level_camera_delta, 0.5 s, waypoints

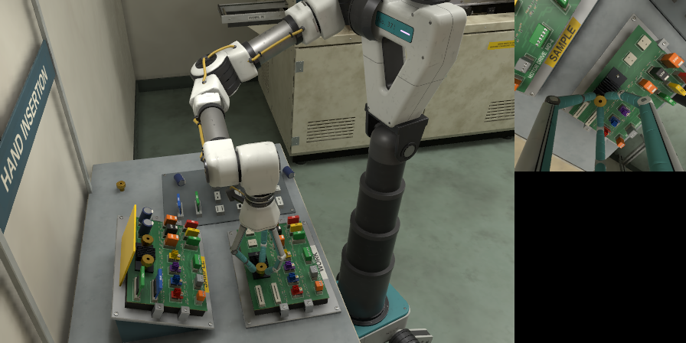R 2 828 719, 1 100 1, 94 -1 33, 22, tips 0 -17 200, 14 8 200, -17 10 200. Base. Camera 892, 0 61 79, 100 1 0

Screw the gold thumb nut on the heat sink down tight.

R501500500500500500481t500524490i469484485m529481486 B500500500
